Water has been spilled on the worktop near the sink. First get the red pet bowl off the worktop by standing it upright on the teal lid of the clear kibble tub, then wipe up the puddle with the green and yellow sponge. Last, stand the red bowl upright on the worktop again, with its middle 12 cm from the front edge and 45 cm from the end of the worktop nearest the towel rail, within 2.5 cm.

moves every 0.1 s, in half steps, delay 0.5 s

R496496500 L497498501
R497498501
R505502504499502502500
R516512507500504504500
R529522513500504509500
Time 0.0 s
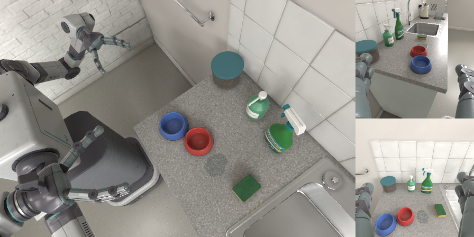C566 R447598269583522552554493416126t500425646i512574647m488574647e416664192 L407656384575528440437503422126t500575645i512426647m488426647e303711423

R541536521501506513500e506512507
R550546525502508516500e510514511
R557558530501510518500e509516510
R563574535500512520500e508520512
R563586539498514519500e507520514
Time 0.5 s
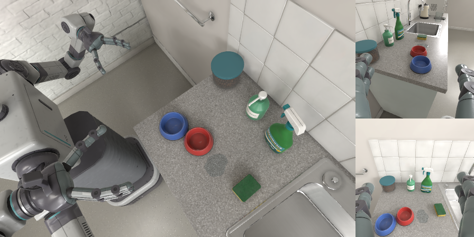C566 R449599269583523551553493416126t500425646i512574647m488574647e416664192 L407656384575528440437503422126t500575645i512426647m488426647e303711423

R562598543497514521500e509524515
R557608545497512521500e504524515
R551618547496512520500e504526515
R542626549494512519500e506526516
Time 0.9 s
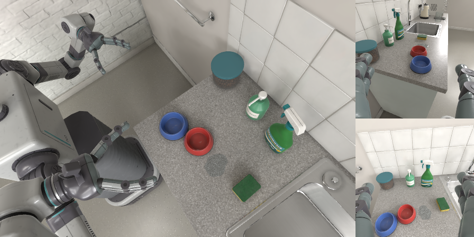C566 R459609274582532546549500413126t500425646i512574647m488574647e417667194 L407656384575528440437503422126t500575645i512426647m488426647e303711423

R532632551492512518500e509526519
R519628550493510516500e505526518
R507626547493506515500e501528518
R497624545492504512500e500526515
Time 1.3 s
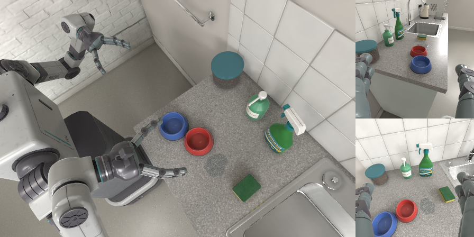C566 R473630282581545538540505409126t500425646i512574647m488574647e418672197 L407656384575528440437503422126t500575645i512426647m488426647e303711423

R490616542493504510500e502524516
R483604538492504508500e503522517
R478590534494502508500e502522516
R476578529495500506500e501518513
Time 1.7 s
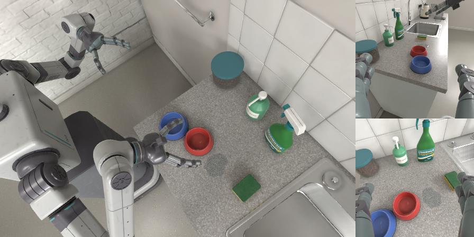C566 R481657292577557529532505405126t500425646i512574647m488574647e420678200 L407656384575528440437503422126t500575645i512426647m488426647e303711423

R479564523496500505500e500516509
R481548518497500503500e500514509
R486532511e499510506
R490516507499498502500
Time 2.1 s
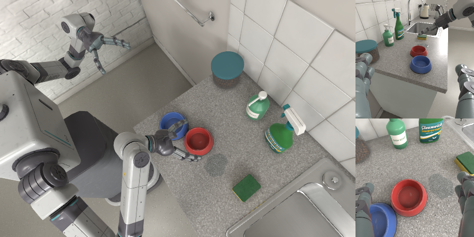C566 R480682301573564523528502404126t500425646i512574647m488574647e420683203 L407656384575528440437503422126t500575645i512426647m488426647e303711423

hold
hold
hold
hold
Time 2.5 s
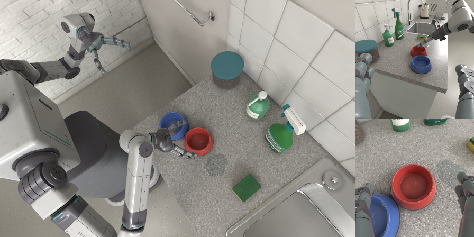C566 R476697306571568521528500404126t500425646i512574647m488574647e419686206 L407656384575528440437503422126t500575645i512426647m488426647e303711423

hold
R496494498
hold
R496494498
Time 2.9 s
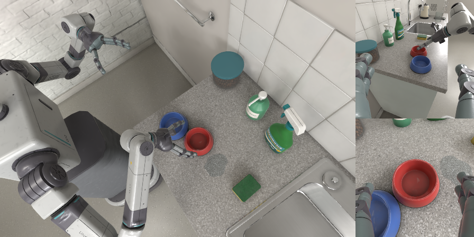C566 R475699307570568521529500404126t500425646i512574647m488574647e419687206 L407656384575528440437503422126t500575645i512426647m488426647e303711423

hold
hold
R505512502
R515526505
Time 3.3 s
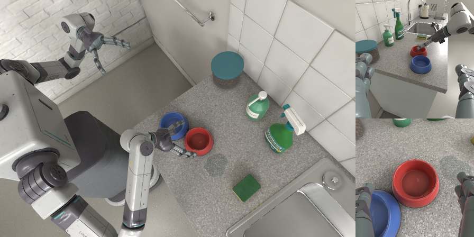C566 R475699307570568521529500404126t500425646i512574647m488574647e419686206 L407656384575528440437503422126t500575645i512426647m488426647e303711423

R524542506
R528550510
R529554509
R525548509
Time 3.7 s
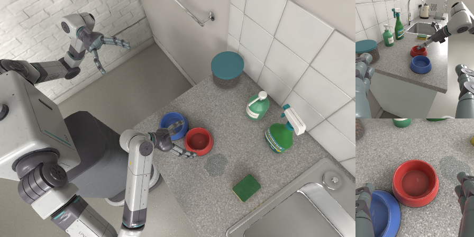C566 R475699307570568521529500404126t500425646i512574647m488574647e419686206 L407656384575528440437503422126t500575645i512426647m488426647e303711423

R517536506
R512524503
R504512502500502500500
R500502500
